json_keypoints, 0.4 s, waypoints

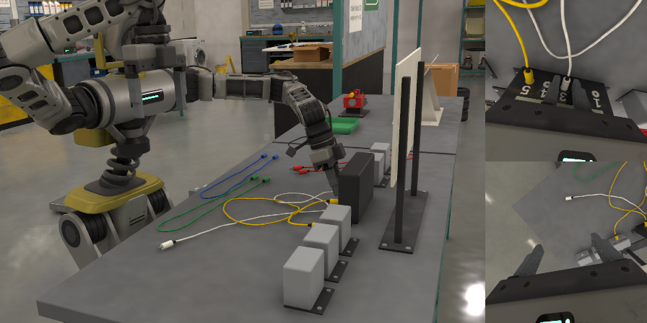R 391 -231 328, 3 -1 -100, 13 99 0, 92. L 562 208 49, 34 6 -94, -19 98 0, 24. Base. Camera 1070 -899 491, -57 77 -29, 81 58 -4
{"right": {"points": [387.3, -230.4, 447.8, 384.3, -286.7, 328.0, 398.4, -175.6, 327.8]}, "left": {"points": [521.4, 200.3, 161.8, 558.2, 229.6, 49.2, 566.6, 186.2, 49.3]}, "base": [0.0, 0.0, 0.000]}

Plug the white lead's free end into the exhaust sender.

{"right": {"points": [369.2, -217.2, 392.3, 360.5, -268.9, 273.0, 399.8, -175.4, 272.8]}, "left": {"points": [496.0, 194.7, 194.4, 532.2, 224.0, 81.6, 540.5, 180.6, 81.6]}}
